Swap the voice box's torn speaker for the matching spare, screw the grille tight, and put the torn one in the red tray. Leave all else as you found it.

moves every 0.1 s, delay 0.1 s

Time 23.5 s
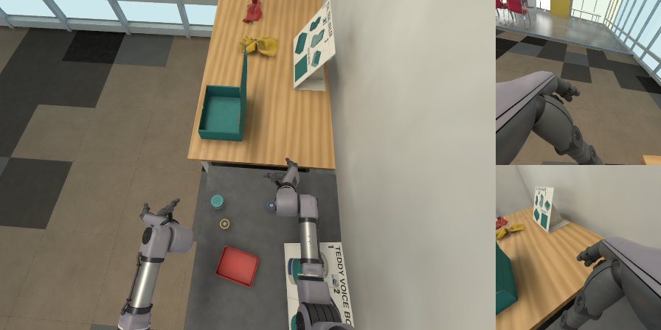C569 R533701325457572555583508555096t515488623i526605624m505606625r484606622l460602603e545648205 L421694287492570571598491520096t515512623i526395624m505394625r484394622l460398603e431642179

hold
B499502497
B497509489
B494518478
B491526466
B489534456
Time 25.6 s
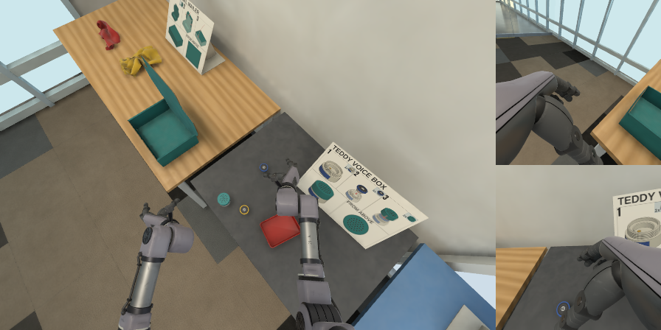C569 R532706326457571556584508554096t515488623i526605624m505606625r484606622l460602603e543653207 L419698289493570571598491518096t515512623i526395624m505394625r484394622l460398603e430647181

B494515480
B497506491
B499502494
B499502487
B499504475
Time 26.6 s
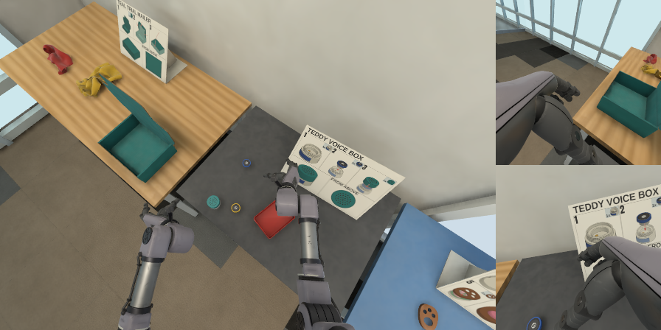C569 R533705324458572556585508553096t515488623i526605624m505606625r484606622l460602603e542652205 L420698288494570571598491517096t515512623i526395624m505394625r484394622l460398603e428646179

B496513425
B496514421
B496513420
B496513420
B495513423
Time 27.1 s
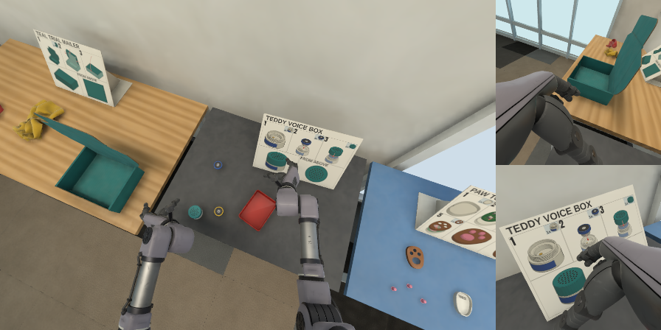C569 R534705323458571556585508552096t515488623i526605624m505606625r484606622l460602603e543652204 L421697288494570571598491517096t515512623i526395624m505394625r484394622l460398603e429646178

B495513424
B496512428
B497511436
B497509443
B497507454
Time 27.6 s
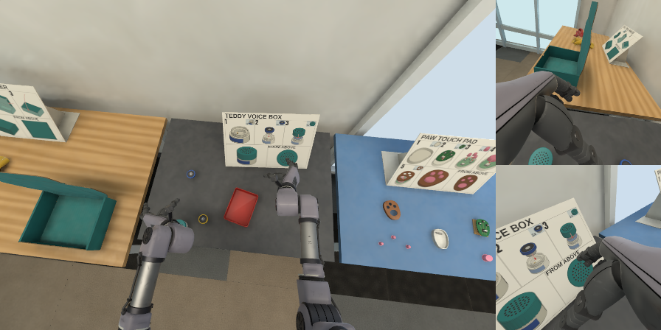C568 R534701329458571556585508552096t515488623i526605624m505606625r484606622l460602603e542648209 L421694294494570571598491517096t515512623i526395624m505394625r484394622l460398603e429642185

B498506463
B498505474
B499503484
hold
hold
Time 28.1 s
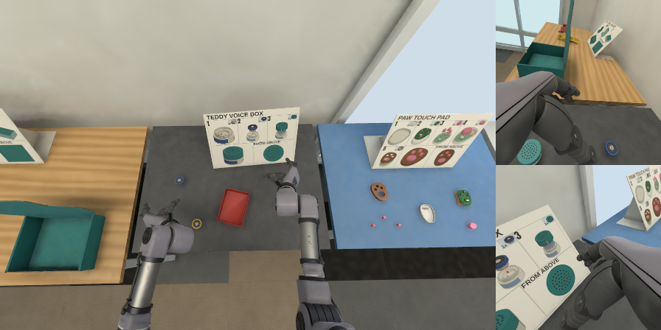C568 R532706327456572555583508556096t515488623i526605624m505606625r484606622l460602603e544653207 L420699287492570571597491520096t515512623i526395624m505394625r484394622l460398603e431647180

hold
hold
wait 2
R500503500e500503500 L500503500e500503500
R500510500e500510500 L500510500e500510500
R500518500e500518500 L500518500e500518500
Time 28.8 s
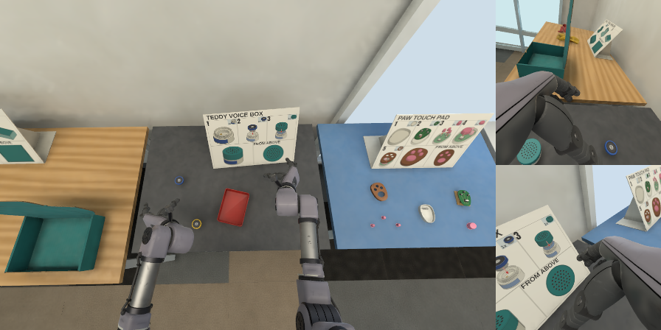C568 R531707327456572555583508556096t515488623i526605624m505606625r484606622l460602603e544653207 L420699287492570571597491520096t515512623i526395624m505394625r484394622l460398603e431647180

R500525500e501522501 L500525500e501522500
R500527500e501522501 L500527500e501522501
R500525500e501522501 L500525500e501522501
R500521500e500521500 L500521500e500521500
R500519500e500521500 L500519500e500521500
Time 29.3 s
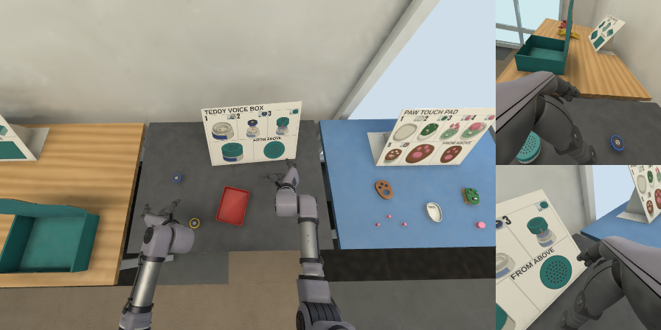C569 R532708325457572555583508555096t515488623i526605624m505606625r484606622l460602603e544653206 L421700287493570571598491519096t515512623i526395624m505394625r484394622l460398603e431647180

R500521500e500522500 L500521500e500521500
R500518500e500521499 L500518500e499521499
R500513500e499519498 L500513500e498519499
hold
R500501500
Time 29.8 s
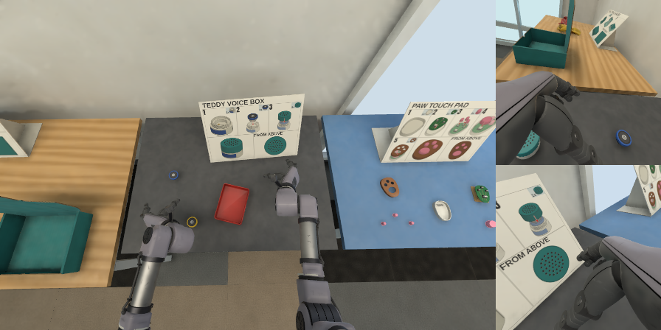C568 R535706329457572555583508555096t515488623i526605624m505606625r484606622l460602603e547653209 L423698290492570571598491520096t515512623i526395624m505394625r484394622l460398603e434647182

hold
hold
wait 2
Lr500502501
Lr502525500l502510504
Lr505555484l508539504
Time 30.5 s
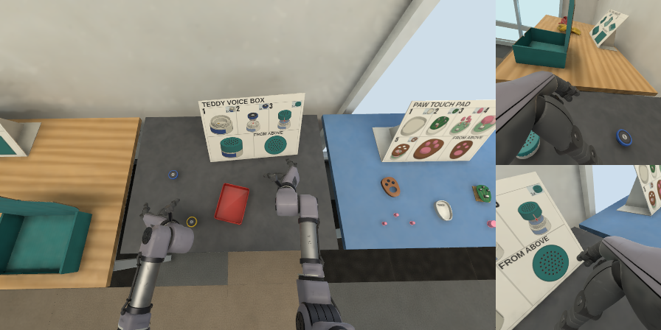C569 R530705323457572555583508555096t515488623i526605624m505606625r484606622l460602603e541652203 L418697285493570571598491519096t515512623i526395624m505394625r484394622l460398603e428646177

Lr504560458l512561482
Lr502539446l510552455
Lr501514464l504525457
hold
Lr500500495l500500493
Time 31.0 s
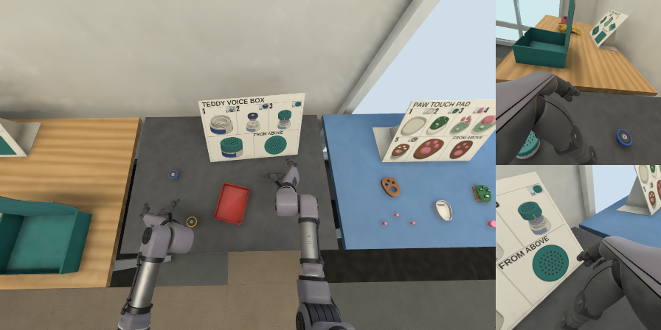C569 R530705323457572555583508555096t515488623i526605624m505606625r484606622l460602603e541652203 L418697285493570571598491519096t515512623i526395624m505394625r489460571l473464569e428646177

Lr500499496l500500495
Rm500491500r500498500
Rm500470494r502475500l502490504
Rm500447474r505445484l508461504
Ri500499500m500449453r504441458l512439482
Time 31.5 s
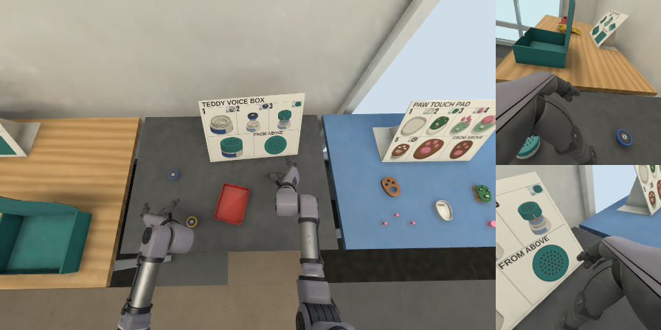C569 R530705323457572555583508555096t515488623i526605624m505595625r484600622l461600604e541652203 L418697285493570571598491519096t515512623i526395624m505394625r489460566l473463559e428646177

Rm500469457r502461446l510448455
Rr500488463l504475457
Rm500499492r500498484
Rm500500497r500500495l500500493
R502501500t500502500i499494501m500500499l500500495 L497500499500500501500t500498501i500502501m500502500
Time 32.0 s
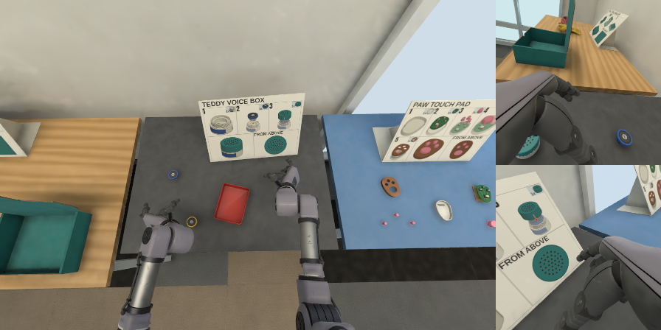C569 R530705323457572555583508554071t515488623i526604624m505544575r489540569l473537564e541652203 L418697285493570571598491519096t515512623i526395624m505394625r489460566l473463559e428646177

R509505500500503497500t500505501i499490501 L487499497501498506500t500495501i499505501m500506500
R517510501499507495500t500508501i499488501 L475496494502497512500t500492501i499508501m500509500
R526514501500510492500t500510501i499494500 L463491491503496518500t500493501i499510500m500510500
R534514502501512490500t500511500i500495500 L455486489505495523500t500494500i500504500m500505500
R538510502502513488500t500506500i500495500 L456481489506496525500t500495500i500504500m500505500
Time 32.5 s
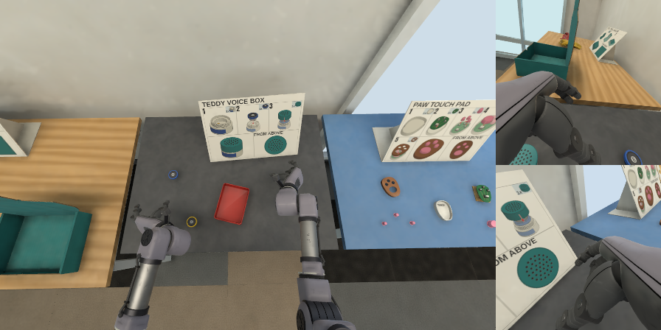C569 R537708324467574558588502547057t515496624i525592626m505544574r489540566l473537559e542652204 L408695283479566572597506522087t515505624i525404626m505403625r489460566l473463559e425645176

R540505503504513488500t500505500 L461477491506497525500t500495500i500502500
R540500504506512487500t500505500i500495500 L464472493507499526500t500493501i500505500m500505500r500500499
R540495505508512487500t500510500i499491500m500500497r500500498l500501498 L469469494508500526500t500499500i500500499m500501500r500501500
R538489505509511487500t500501500i500501500m500499500r500499500l500500501 L475467495509502525500i500500499r500501500
R536484505511509487500r500500501l500500501 L480465497509503525500i500499500r500500501
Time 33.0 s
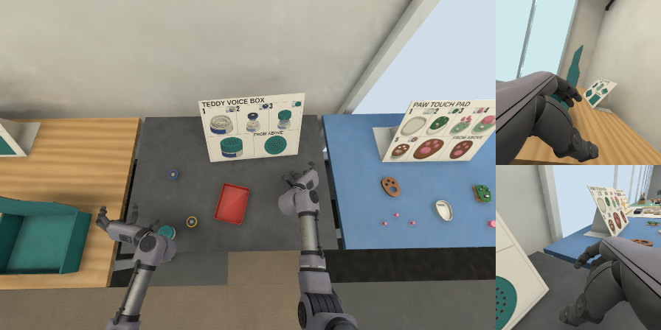C569 R559710326496572569594480527043t515507624i524585626m505544574r489540566l473538559e543651209 L386681279453541578585545528073t515497625i525409625m505409625r489460566l473463559e420642174

R533480506512507487500m500500501r500500501 L487464499509505524500
R530476507513505487500 L492464501509506523500r500499500
R526472508514503487500 L498464502509508523500
R522469509515502487500 L503464502509510523500
R517467510516500488500 L508466503509511523500
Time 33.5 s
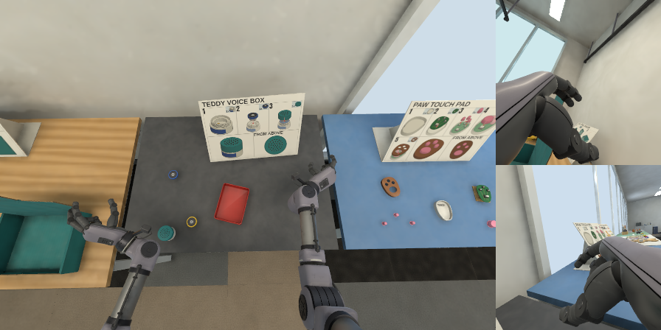C569 R577699329519554582589455510046t515505624i524588626m505543574r489540566l473537560e544651213 L380661279451506587562572530076t515499624i525408625m505408625r489460566l473463559e415640172

R512465510516498489500 L512468504509512522500
R508463511515495489500 L518470504508513521500
R503464510514493489500 L521473504507514521500
R498463510515492489500 L525476503507515521500
R492464511515490490500 L528479503506516520500
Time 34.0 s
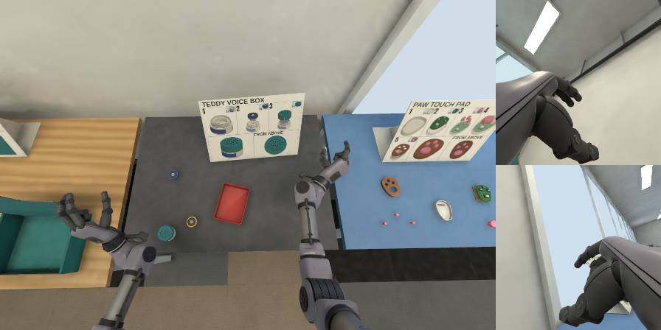C569 R583679335521525595577436500046t515505624i524588626m505544574r489540566l473537560e544650217 L388643281475479595537588530076t515499624i525408625m505408625r489460566l473463559e411638172

R487465511513488490500 L530482503505517520500
R484467510512486490500 L532486502505517520500
R479469509511484491500 L533490500504518519500
R476471509510483492500 L534493500503518519500
R473474508508482492500 L534497498501518519500
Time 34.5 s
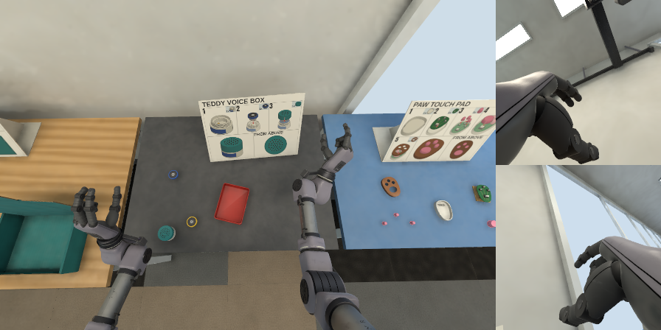C569 R575660341500500600564423500046t515505624i524588626m505544574r489540566l473538560e545649221 L406634282515468594513594530076t515499624i525408625m505408625r489460566l473463559e406638174

R470477508506481492500 L535500497501518519500
R467481506505481492500 L534505496500518518500
R464484505503479492500 L534508495499519519500
R462488504501478493500 L532511494499518519500
R462492503499478493500 L530515494498518519500
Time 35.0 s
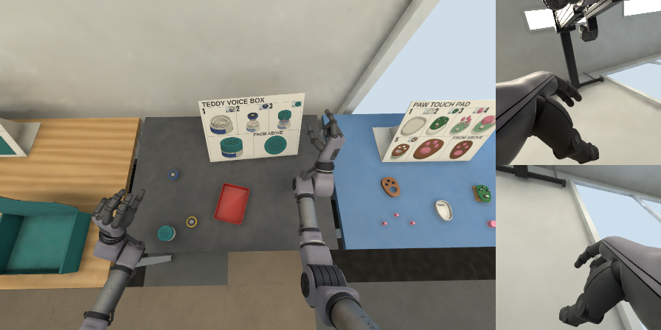C569 R556648345465493594550415513046t515505624i524588626m505544574r489540566l473538560e546648225 L426636279553479582490595531076t515499624i525408625m505408625r489460566l473463559e402637177

R461496501497478493500 L529518493497518520500
R461500500495479492500 L526521492497517520500
R460504499494479492500 L523524491496516520500
R460507498492478492500 L520526491495516521500
R461512496489479492500 L516528490494515521500
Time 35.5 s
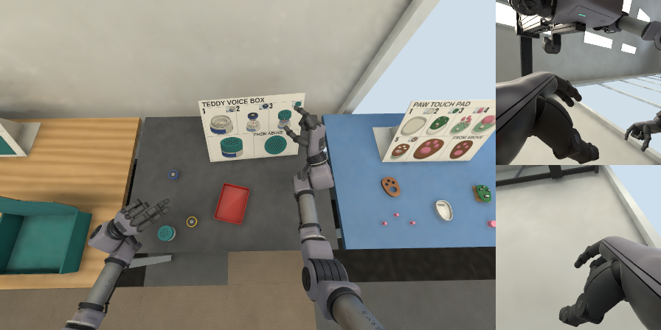C569 R534647345433506574530411534046t515505624i524588626m505544574r489540566l473537560e546647229 L442647274578507562466588533076t515499624i525408625m505408625r489460566l473463559e399637182

R463516494488480492500 L512530490494514521500
R465519492486481492500 L509533490494514522500
R467522492484482491500 L505534492493514522500
R470526490483483490500 L500535493493512523500
R473527489482485490500 L496534493493510523500
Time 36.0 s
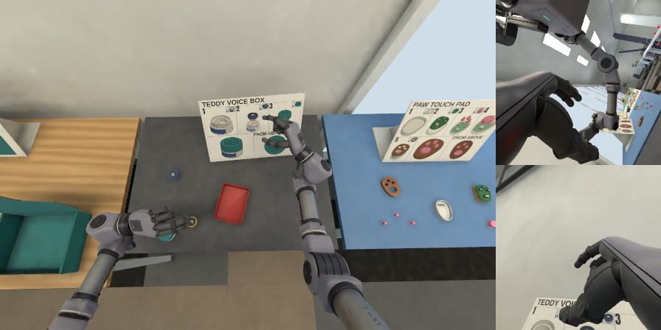C569 R513657341414531541500420561046t515505624i524588626m505544574r489540566l473538560e547646232 L449665268581544538443574536076t515499624i525408625m505408625r489460566l473463559e395636188

R476531488480486489500 L492535493493510523500
R480532487480488489500 L488534494493509523500
R484534486480490488500 L484533496493508524500
R486535486479491487500 L479533496493506524500
R490535486479493487500 L476530498493505523500
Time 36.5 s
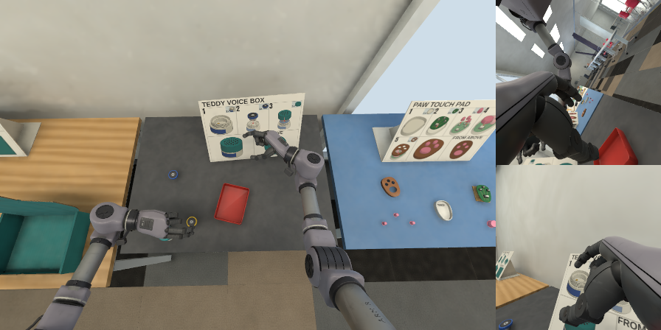C569 R501675332417556505471449581046t515505624i524588626m505544574r489540566l473537560e548644236 L443686264559578518423550539076t515499624i525408625m505408625r489460566l473463559e391635195

R494535485479495486500 L473529499493504523500
R498536484480497485500 L469527500494504524500
R501535485481498485500 L468524500494503523500
R504532486482499485500 L469520501495501522500
R506526488485500487500 L472515502496501519500
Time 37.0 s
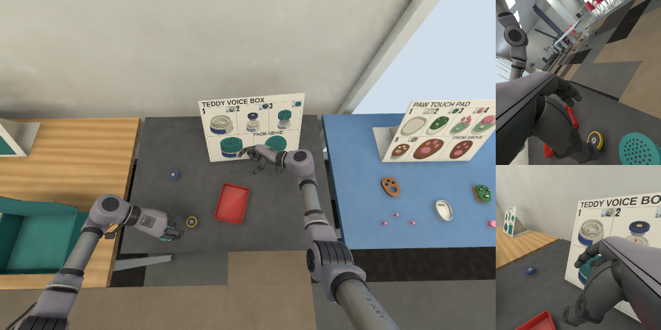C569 R499694323434570474456492590046t515505624i524588626m505544574r489540566l473538560e549642239 L426702263522597505411518541076t515499624i525408625m505408625r489460566l473463559e388634202

R505518491490501490500 L478510502497501513500
R503513494494501493500 L485506501498500508500
R502506497497500497500 L493503500499500505500
L499501500500500502500
L501500501
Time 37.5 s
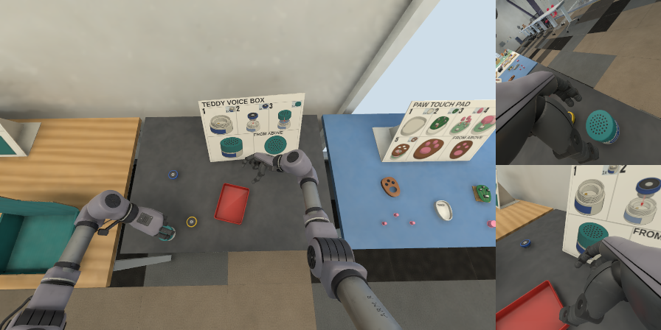C569 R501704318445574462457515589046t515505624i524588626m505544574r489540566l473537560e550642241 L415707264500600500409500542076t515499624i525408625m505408625r489460566l473463559e387633205

hold
L500502499t500498500i500502500m500502500
L501512496t500499500i500501500m500501500
L502521493t500491501i500504501m500504500r500500499
R500500500 L502525494500501500500t500498500i500502500m500502500r500501500
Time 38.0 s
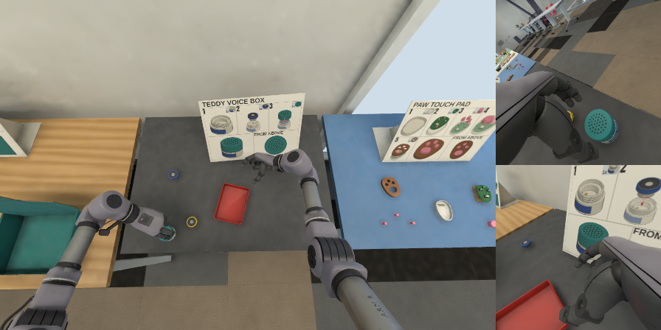C569 R501704318445574461457515589046t515505624i524588626m505544574r489540566l473537560e550641241 L415709263500600500409500542074t515498624i525409625m505409625r489460566l473463559e388634204

L501525496t500496500i500505500m500505500
L501522498t500496499i499507499m500507500
L500519498t500492500i499509500m500509500
L500511500t500498500i500501500m500501500r500499500
Lt500491500i500504500m500504499r500499499l500500499
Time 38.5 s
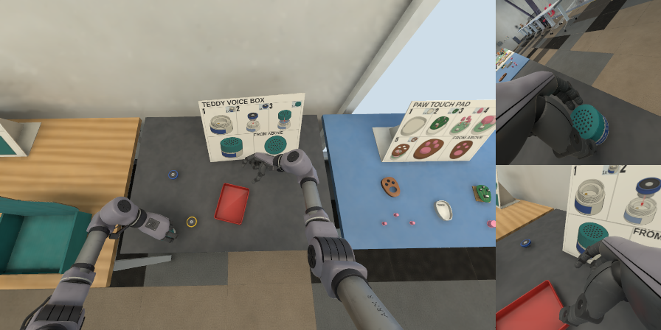C569 R501704318445574461457515589046t515505624i524588626m505544574r489540566l473537560e550641241 L416721261500600500409500542058t515490624i524417625m505417625r489461566l473463559e394638206

Lt501481498i499508499m500508498r500500497l500500498
L500500500500499500500t502470494i499515498m500515497r500500497l500500497
Li499515498r500500497
Lt502472494i499517498m500515497r500500497l500500498
Lr500500497l500500498
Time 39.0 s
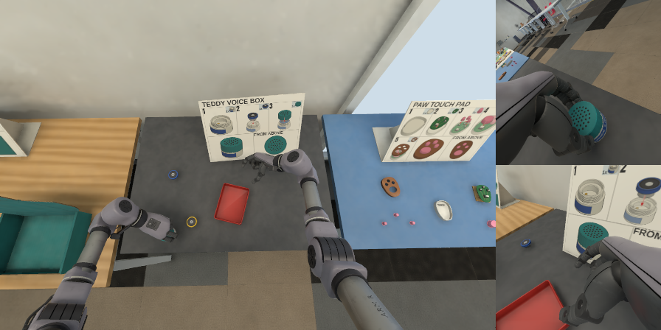C569 R501704318445574461457515589046t515505624i524588626m505544574r489540566l473537560e550641241 L416722261500600500409500542051t515485624i524419625m505420625r489460563l473463556e394639206

Lt502473494r500500497l500500498
L500497500t502475495i499515498m500513497r500499497l500500498
L500486500t502477496i499514499m500511498r500499497l500499498
L502475502501501499500t502479496i499513498l500499498
L508472509504504497500t502480496i499512498m500510498r500499498
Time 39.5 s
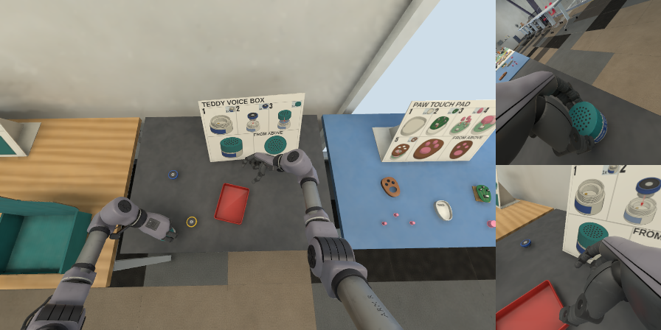C569 R501704318445574461457515589046t515505624i524588626m505544574r489540566l473537560e550641241 L416720261500600500409500542051t515486625i524420625m505421625r488459558l473462554e393638205

L517476518506507495500t502481497l500499499
L524486525509510493500i499510499m500509498r500499499l500499499
L529494530511512492500t502479497i499511499r500499499
L531498530511513492500t502478496l500499499
L534498531511513492500
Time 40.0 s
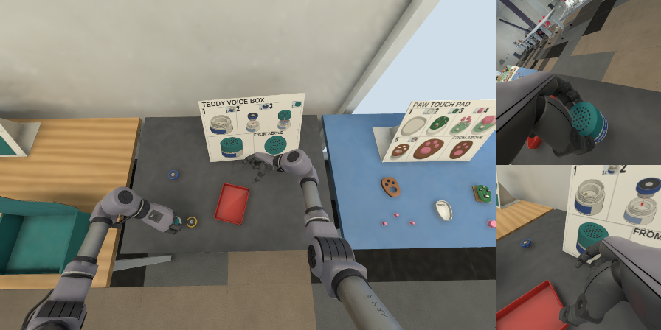C569 R501704318445574461457515589046t515505624i524588626m505544574r489540566l473537560e550641241 L426710271510599512416502554051t515486624i524420625m505421625r488458556l472461552e395639208

L534498529510513492500
L537498528511513492500
L538498527511513492500
L539498526510513492500
L541498527510513492500
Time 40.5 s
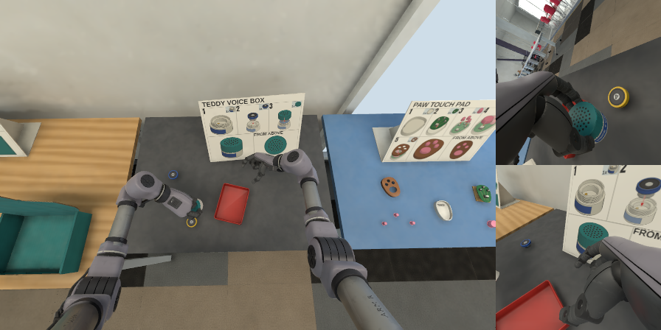C569 R501704318445574461457515589046t515505624i524588626m505544574r489540566l473538560e550641241 L446709287529592526432501573051t515486624i524420625m505421625r488457556l472460551e410646220

L542498526510513493500
L544498524510514493500
L546498524510514493500
L545498523510513493500
L544498523509513493500
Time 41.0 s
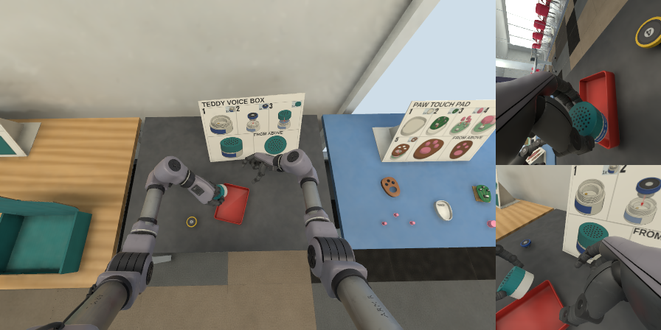C569 R501704318445574461457515589046t515505624i524588626m505544574r489540566l473537560e550641241 L470708301549581532452494588051t515486624i524420625m505421625r488457556l472460551e427647234

L536498519507511494500
L528498515506508496500
L514499507
L504499501501501499500
hold
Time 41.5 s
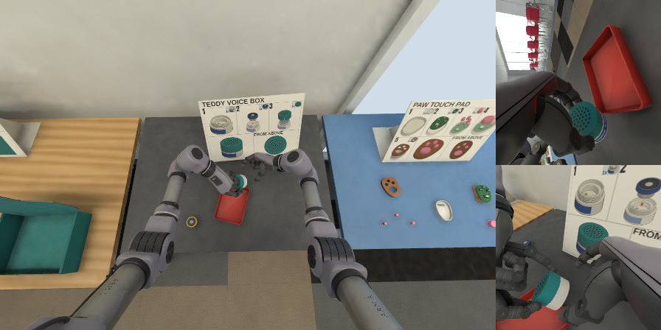C569 R501704318445574461457515589046t515505624i524588626m505544574r489540566l473538560e550641241 L487707310561572532467487594051t515486624i524420625m505421625r488457556l472460551e438644245

L499500500
hold
hold
hold
R494506496
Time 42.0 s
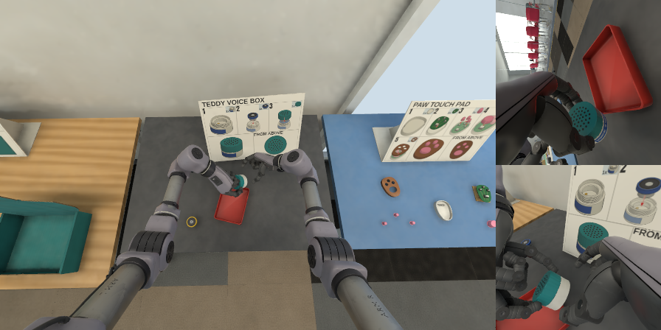C569 R501704318445574461457515589046t515505624i524588626m505544574r489540566l473537560e550641241 L487707310562572532467487594051t515486624i524420625m505421625r488457556l472460551e438644245

R489513493499501501500
R486516491
R488515491499500501500t500502500i500498500
R488515492499500501500t500505500i500495500
R489513492t500509500i499491500
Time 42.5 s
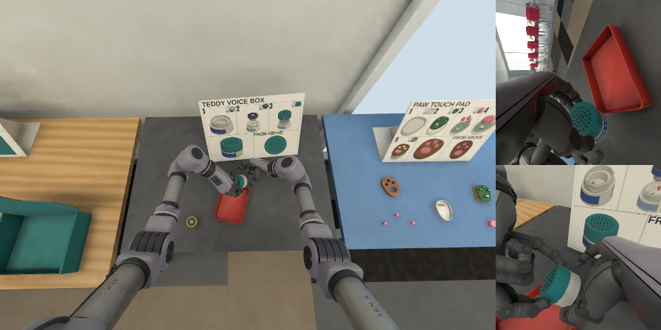C569 R496710315444573460457515589045t515506624i524587626m505544574r489540566l473537560e547642241 L487707310562572532467487594051t515486624i524420625m505421625r488457556l472460551e438644245

R493508495t500511500i499490500
Rt500510500i499489500
Rt500504500i499494500
R500500501501499501500t501517498i498481497m500500498r500500497l500500498
Rt503531493i498469491m500500497 Li499512498m500510497
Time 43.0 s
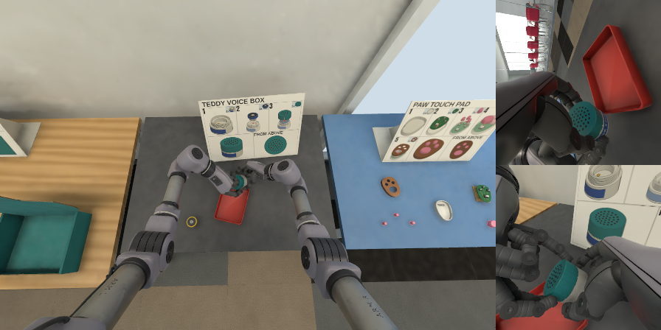C569 R493713313443572460457515589035t515512625i523580626m505544574r489540566l473538560e546641241 L487707310562572532467487594051t515486624i524419625m505421625r488457556l472460551e438644245

Rt503535492i497466490m500500497r500500497l500500497
Rt503537490i497464488m500500497r500500497
R500501500501499500500t504537490m500500497r500500497l500500498
Rm500500497r500500497l500500498
Rm500500497r500500497l500500498
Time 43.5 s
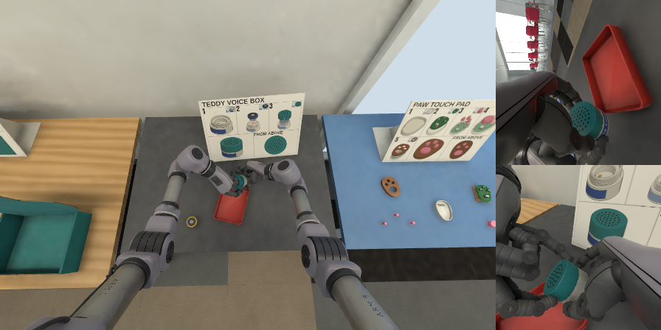C569 R493713313443572460456514589033t514514624i523579626m505544569r489540561l473538556e546641242 L487707310562572532467486593051t515486624i524420625m505421625r488457556l472460551e438644245

R500500500500500500500
Rm500500497r500501497l500501498
hold
L500499500499499499500
R501500499502501501500m500501498r500501499l500501498 L499499500492491496500
R501500499503503502500 L499499500483481491500
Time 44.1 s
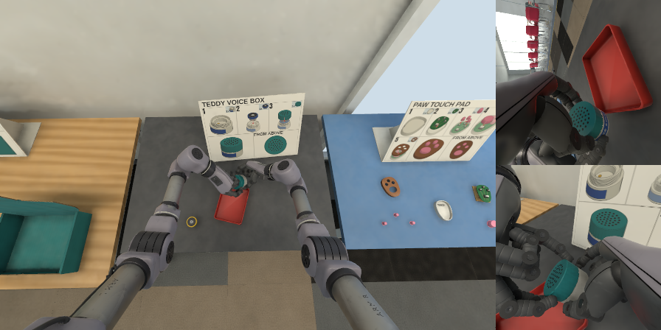C569 R493713313443572460456514589033t514514624i523579626m505544565r488541557l473538553e546641242 L487707310562572532467487593051t515486624i524420625m505421625r488457556l472460551e438644245

R500501498504505502500 L499500499475471487500
R501500498505506503500 L499499499470465484500
R501500498506506503500r500501500l500501499 L500499499467462482500
R501501498507506503500 L500499499467461482500
R500501498506506503500 L500499500468462482500i499512499m500510498
